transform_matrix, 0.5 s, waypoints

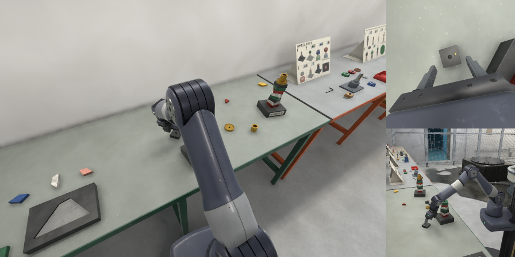R 659 72 60, 30 -21 -93, -56 -83 1, 75. Base. Camera 21 133 705, 69 -18 -71, -25 -97 0
matrix: 0.771 -0.562 0.300 0.659 -0.521 -0.827 -0.210 0.072 0.367 0.005 -0.930 0.060; gripper: 0.075
base: 0.000 0.000 0.000

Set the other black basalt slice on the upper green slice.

matrix: 0.771 -0.562 0.300 0.671 -0.521 -0.827 -0.210 0.065 0.367 0.006 -0.930 0.024
